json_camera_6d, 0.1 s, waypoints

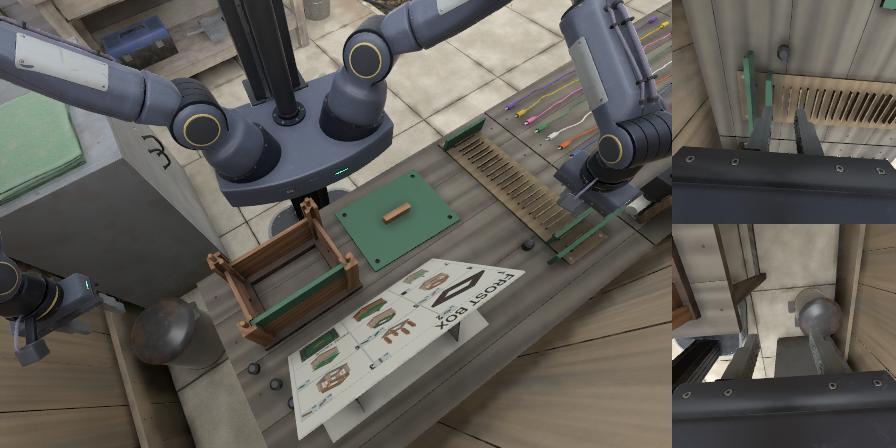R -442 177 603, 9 46 88, -84 51 -19, 56. L 481 -38 657, 23 36 90, -53 -73 43, 23. Base. Camera 777, -9 -46 -88
{"right": {"position": [-0.442, 0.177, 0.603], "rotation": [0.540, 0.723, -0.431, -0.837, 0.514, -0.187], "gripper": 0.056}, "left": {"position": [0.481, -0.038, 0.657], "rotation": [-0.813, 0.582, -0.021, -0.534, -0.730, 0.425], "gripper": 0.023}, "base": [0.000, 0.000, 0.000]}

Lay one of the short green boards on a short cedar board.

{"right": {"position": [-0.442, 0.177, 0.603], "rotation": [0.536, 0.727, -0.430, -0.840, 0.513, -0.179], "gripper": 0.056}, "left": {"position": [0.533, -0.044, 0.679], "rotation": [-0.816, 0.577, -0.036, -0.534, -0.729, 0.429], "gripper": 0.023}, "base": [0.000, 0.000, 0.000]}
